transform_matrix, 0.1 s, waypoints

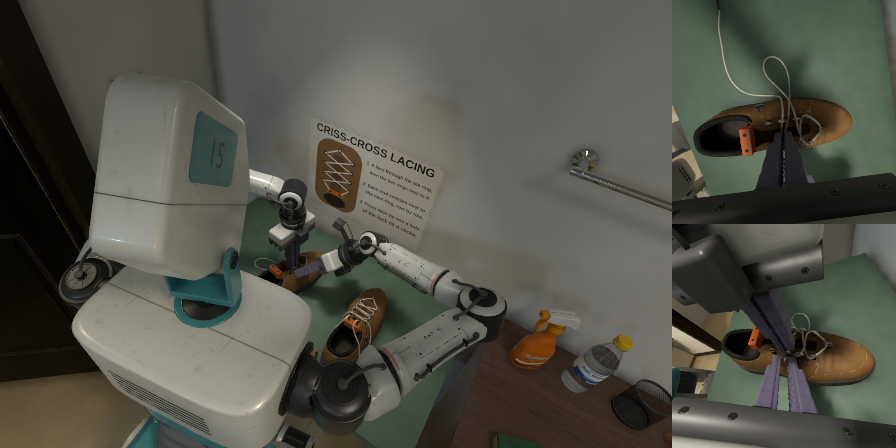R 426 0 99, -9 70 -71, 88 -28 -39, 12. L 438 37 105, 0 0 -100, 95 -31 0, 4. Base. Camera -180 -269 924, 70 21 -68, 37 -92 9
right matrix: 0.472 0.877 -0.087 0.426 0.654 -0.282 0.702 0.000 0.592 -0.388 -0.707 0.099; gripper: 0.012
left matrix: 0.309 0.951 -0.004 0.438 0.951 -0.309 0.001 0.037 -0.001 -0.004 -1.000 0.105; gripper: 0.004
base: 0.000 0.000 0.000

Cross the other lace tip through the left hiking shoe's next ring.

right matrix: 0.467 0.880 -0.086 0.427 0.655 -0.279 0.702 0.004 0.594 -0.384 -0.707 0.098; gripper: 0.000
left matrix: 0.311 0.950 -0.003 0.438 0.950 -0.311 0.001 0.038 0.000 -0.004 -1.000 0.106; gripper: 0.000
